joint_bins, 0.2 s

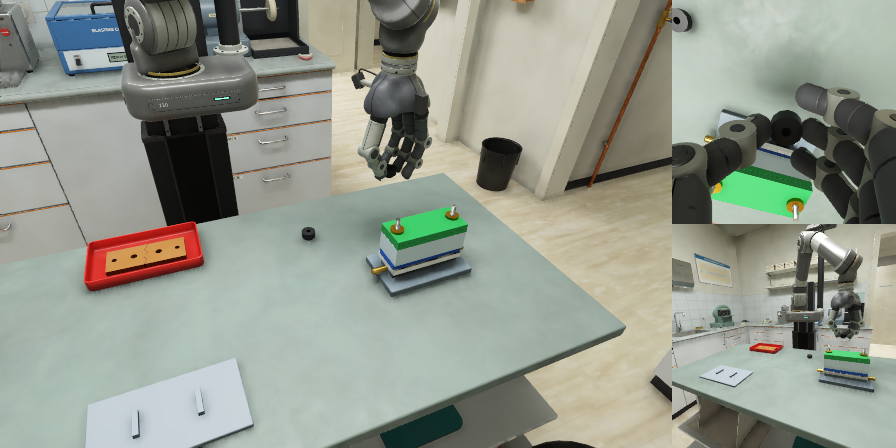R joints -28 31 13 99 -25 58 -79, 499 347 156, 1 0 -100, -32 95 0, 22, tips 0 -22 176, 30 18 177, 0 24 178, -30 18 177. Torso joints 837. Base. Camera 1121 -7 545, -74 30 -60, 36 93 2

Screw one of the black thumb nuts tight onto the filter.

137 142 141 97 111 152 58 12 128 126 128 128 128 128 128 129 128 128 128 128 128 128 128 128
